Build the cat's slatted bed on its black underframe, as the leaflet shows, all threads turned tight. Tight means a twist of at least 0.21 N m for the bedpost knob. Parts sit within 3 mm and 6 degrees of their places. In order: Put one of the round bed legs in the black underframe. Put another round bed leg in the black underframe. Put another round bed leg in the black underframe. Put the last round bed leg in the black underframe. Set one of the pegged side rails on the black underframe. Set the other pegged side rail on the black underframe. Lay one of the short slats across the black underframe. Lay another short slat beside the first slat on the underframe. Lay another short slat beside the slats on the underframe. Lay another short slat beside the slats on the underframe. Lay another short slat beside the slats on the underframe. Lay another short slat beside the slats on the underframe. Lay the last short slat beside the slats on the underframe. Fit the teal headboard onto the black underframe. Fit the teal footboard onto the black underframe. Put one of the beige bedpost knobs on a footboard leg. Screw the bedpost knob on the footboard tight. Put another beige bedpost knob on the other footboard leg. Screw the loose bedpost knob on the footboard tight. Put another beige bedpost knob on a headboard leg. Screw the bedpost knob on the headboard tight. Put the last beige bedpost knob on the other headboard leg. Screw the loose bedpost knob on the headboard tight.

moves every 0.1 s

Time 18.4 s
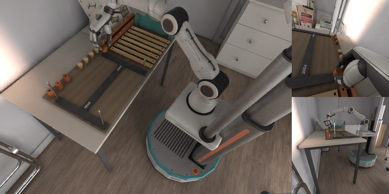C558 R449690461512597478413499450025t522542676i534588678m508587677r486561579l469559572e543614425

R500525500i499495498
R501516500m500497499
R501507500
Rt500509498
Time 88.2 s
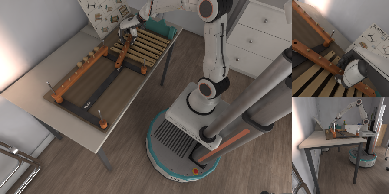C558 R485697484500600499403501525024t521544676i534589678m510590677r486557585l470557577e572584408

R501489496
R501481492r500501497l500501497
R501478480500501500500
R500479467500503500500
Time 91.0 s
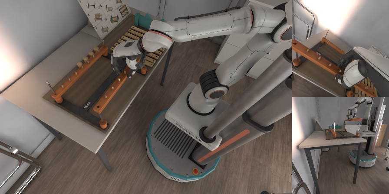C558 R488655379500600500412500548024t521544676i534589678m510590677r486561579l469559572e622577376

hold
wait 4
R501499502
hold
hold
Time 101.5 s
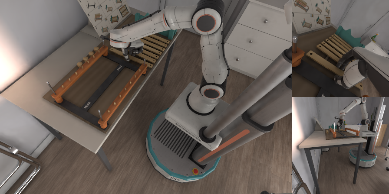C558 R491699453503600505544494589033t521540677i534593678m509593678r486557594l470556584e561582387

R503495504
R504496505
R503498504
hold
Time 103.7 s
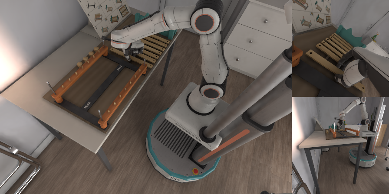C558 R491701454503600505544494589022t521546676i533589678m508589678r486557585l470557576e560582388

R501489500
R501479500r499501496l500501497
R501467500
R501458500
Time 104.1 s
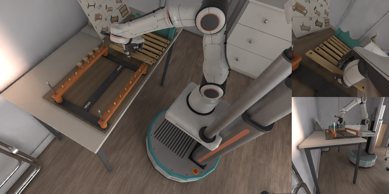C558 R491691454503600505544494589022t521546676i533588678m508589678r486558581l469559573e564581387

R500452498r500502499l500501499
R498452495
R493457489
R486464482500501500500r500502499
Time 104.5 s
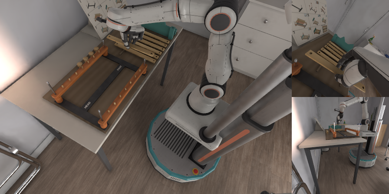C558 R489672451502600505545495589022t521546676i533588678m508589678r486560580l469560572e570578384

R479475472500502500500
R474486466500502499500
R473499465
R476510469500501500500
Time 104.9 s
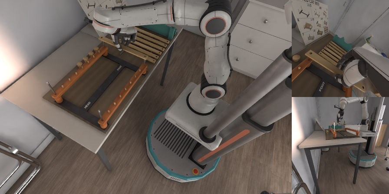C558 R479667437503600506547493588022t521546676i533588678m508589678r486561579l469560572e565579381

R482523476
R488530485499501500500
R495530492
R499522497499500501500
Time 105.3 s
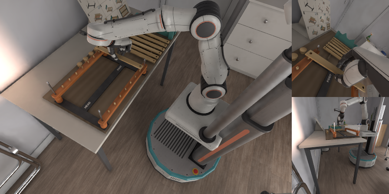C558 R474679431504600506548493587022t521546676i533588678m508589678r486561579l469560572e558583380

R501512500
hold
hold
hold
hold
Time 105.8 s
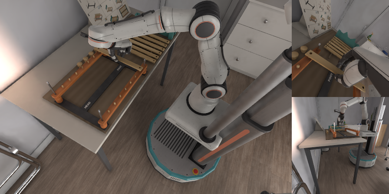C558 R474681431503600505548494588022t521546676i533588678m508589678r486561579l469560572e557583381

hold
hold
R501503500500499501500
R501506500499499501500
R502507500
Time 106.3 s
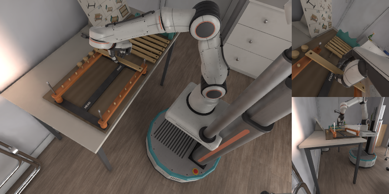C558 R474683431502600504547495588022t521546676i533588678m508589678r486561579l469560572e557583381

R502507500
R502507500
R501506500
R501503500
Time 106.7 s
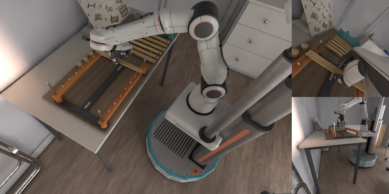C558 R474686431502600504547495588022t521546676i533588678m508589678r486561579l469560572e556583381

hold
hold
Rt502534487m500484493
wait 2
R501499500t501518495i499491497m500492497
R501499499t501500500i500500501m499500500
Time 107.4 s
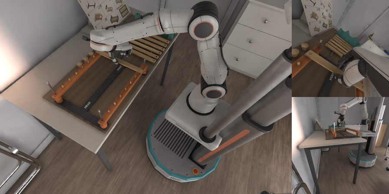C558 R474686431502600504547495588022t521545676i533588678m509589678r486561579l469560572e556584381

Rt500499500i500501500m499501500
Rt500499500i500502500m500501500
R501499500t500499499i500502499m500502499
Rt500498500i500502500m500502500
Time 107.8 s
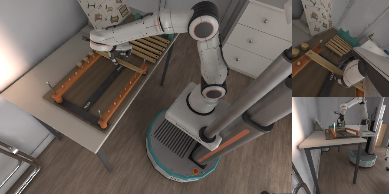C558 R474686431502600504547495588027t521543677i534591678m508591678r486561579l469560572e556584381

Rt500495500i500503500m500504500r500498505l501497503
Rt500496500i500502500l500498504
R501497500m501501500r500497509l501497508
R502490501r500499506l500499505
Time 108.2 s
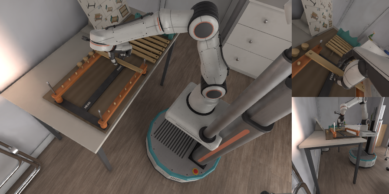C558 R474686431502600504547495588035t521539676i534594678m509595678r486559585l469557577e556583381

R503482503i500499500m501500500r500499508l501499508
R508480510t501504499i500497499m500499499r500499504l501500504
R514485517t500501500i500499500m500499500r500499504l501499503
R521494528t500502500i500499500m500498500r500500501
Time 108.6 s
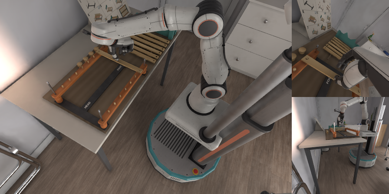C558 R477679435502600504547495588031t521541676i534592678m509594677r486557593l470556584e560582381

R526502535501501500500t501505499i500497499m500497499r500501497l500500498
R528506539t500499500i500501500m499500500r500500501l500500501
R528507539t500498501m500501501r500500501l500500501
R529508540501501499500
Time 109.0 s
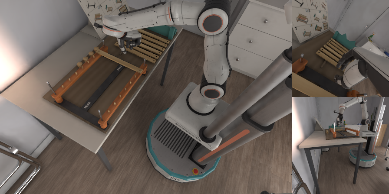C558 R487681451502600504548495588031t521541676i534592678m509593678r486557593l470555585e566580385

R527511537
R522519530
R516525520
R508525510
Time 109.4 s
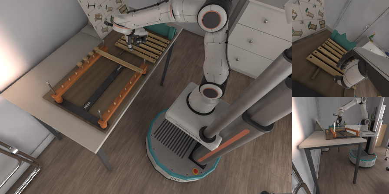C558 R496689465503600504548495587032t521540677i534593678m509593678r486557594l470555585e566580389

R503521504
R501512501
hold
hold
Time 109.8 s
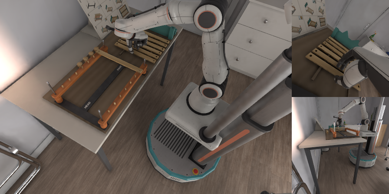C558 R497695466503600505548494587032t521540677i534593678m509593678r486557594l470555585e564581391

hold
hold
R501504499
R501508499
R501510500
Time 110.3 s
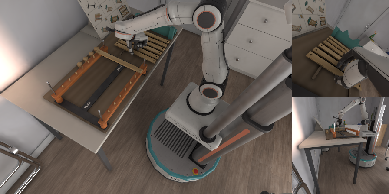C558 R497697465503600505549494587032t521540677i534593678m509593678r486557594l470555585e563582391

R501508499500501500500
R498505496500503500500
R495500492500504500500
R493499490500505500500
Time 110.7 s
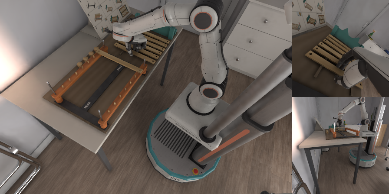C558 R495699463503600505553494585032t521540677i534593678m509593678r486557594l470555585e561583391

R494499490500505500500
R497497495
R501495500500499501500
R504496503500497501500
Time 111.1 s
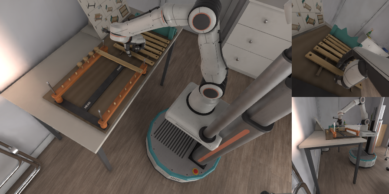C558 R494698462503600505554494584032t521540677i534593678m509593678r486557593l470555585e559583391

R505498504500496500500
R505499504500495500500
R504498504500496500500
R504498502500498500500
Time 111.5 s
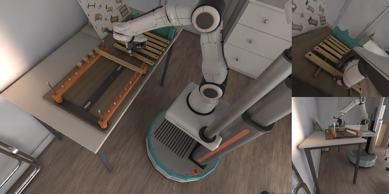C558 R496697464503600505549494587032t521540677i534593678m509593678r486557594l470555585e562582391

hold
hold
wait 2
R500503500
R499507499500502500500
